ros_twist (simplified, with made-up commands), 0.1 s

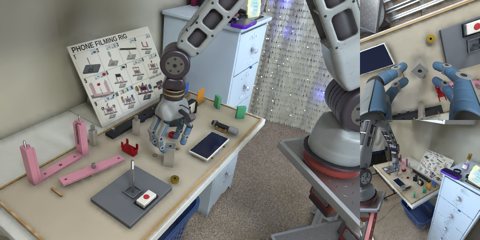R 727 -162 914, 0 0 -100, 93 37 0, 52, tips 18 -34 147, 18 34 147, -18 35 147, -18 -34 147. Base. Camera 940 519 1429, -28 -80 -52, -96 28 7

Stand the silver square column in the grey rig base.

twist: {linear: {x: -0.003, y: 0.000, z: -0.056}, angular: {x: 0.00, y: 0.00, z: 0.00}}
gripper: {position: 0.037}
thumb: {thumb_x: 0.000, thumb_y: 0.000, thumb_z: 0.000}
index: {index_x: 0.000, index_y: 0.000, index_z: 0.000}
middle: {middle_x: 0.000, middle_y: 0.000, middle_z: 0.000}
ring: {ring_x: 0.000, ring_y: 0.000, ring_z: 0.000}
cmd_vel: {linear: {x: 0.000, y: 0.000}, angular: {z: 0.00}}
